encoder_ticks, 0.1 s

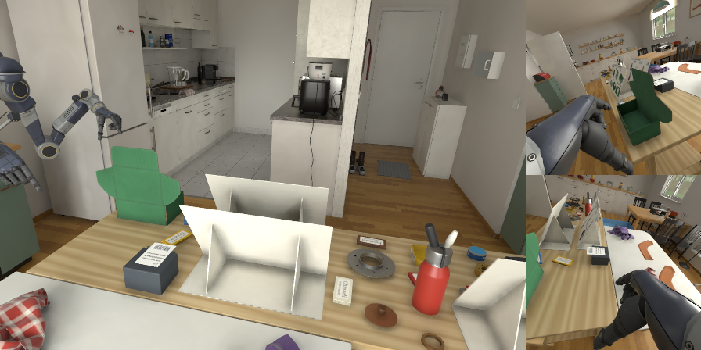R joints -49 28 46 122 -19 -98 25, 471 -139 267, 16 35 -92, 88 -48 -3, 72, tips 15 -12 123, 15 106 124, 6 44 75, -10 40 66, -21 39 60. L joints 84 25 -34 113 71 -94 -15, 408 346 296, 28 -43 -86, -95 3 -32, 72, tips 15 12 123, 15 -106 124, 6 -44 75, -10 -40 66, -21 -39 60. Torso joints 673. Base. Camera 1364 -925 687, -19 91 -36, 98 21 3
1493,2362,2570,3439,1828,931,2333,72,15,-12,123,15,106,124,6,44,75,-10,40,66,-21,39,60,3005,2332,1666,3335,2851,983,1880,72,15,12,123,15,-106,124,6,-44,75,-10,-40,66,-21,-39,60,673,0,0,2048

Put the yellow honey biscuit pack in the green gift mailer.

1491,2360,2571,3444,1829,929,2334,72,15,-12,123,16,106,124,6,44,74,-10,40,66,-21,39,60,3008,2330,1667,3340,2853,980,1880,72,15,12,123,16,-106,124,6,-44,75,-10,-40,66,-21,-39,60,673,39,35,2116
